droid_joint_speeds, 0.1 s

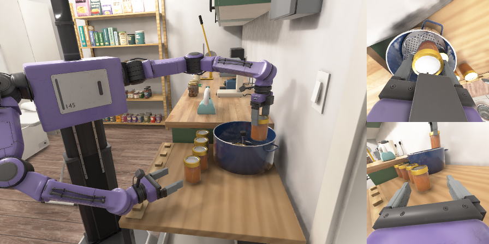R joints 38 12 102 67 -7 -41 65, 434 182 89, 2 100 0, 100 -2 0, 92. L joints 106 69 65 59 -48 -102 24, 519 602 238, 0 0 -100, 7 -100 0, 71. Torso joints 813. Base. Camera 1022 -178 586, -75 55 -36, 60 80 -5

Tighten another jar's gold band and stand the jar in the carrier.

[0.00, 0.01, 0.00, 0.02, 0.00, 0.00, 0.00, 0.02, -0.37, -0.09, -0.15, -0.10, -0.07, 0.61, -0.31, 0.35, 0.000, 0.000, 0.000, 0.00]
